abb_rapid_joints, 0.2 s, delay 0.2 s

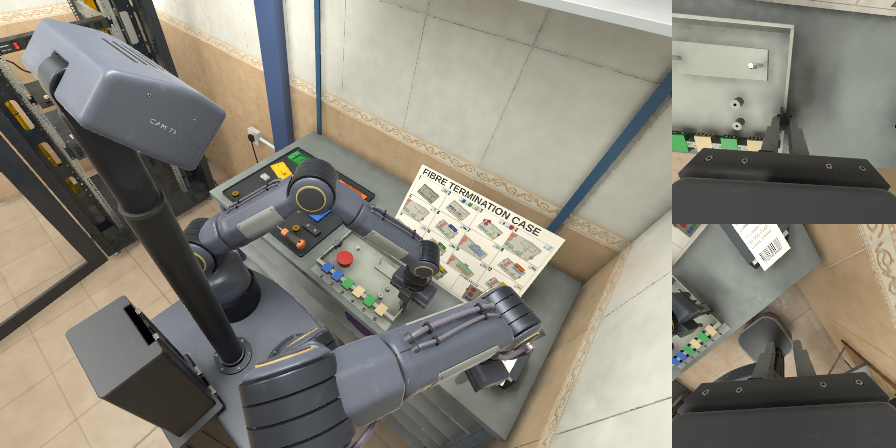R joints 12 -18 -13 115 -23 75 9, 241 -400 251, 0 0 -100, -50 -86 0, 26. L joints -50 70 -2 69 -14 58 60, 399 -213 43, -1 1 -100, 2 -100 -1, 12. Torso joints 573. Base. Camera -74 -364 902, 48 44 -76, 69 -72 2
T_ROB_R: MoveAbsJ [12.4,-18.0,-13.2,114.5,-23.0,75.1,9.3], vmax, fine, tool0;
T_ROB_R: g_MoveTo 25.8;
T_ROB_L: MoveAbsJ [-50.4,70.3,-1.5,68.7,-13.6,58.0,60.1], vmax, fine, tool0;
T_ROB_L: g_MoveTo 11.9;
Set_torso [573.4];
Set_base [0.0,0.0,0.0];

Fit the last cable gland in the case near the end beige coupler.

T_ROB_L: MoveAbsJ [-50.4,70.7,-1.6,68.7,-13.6,57.5,60.1], vmax, fine, tool0;
T_ROB_L: g_MoveTo 26.9;
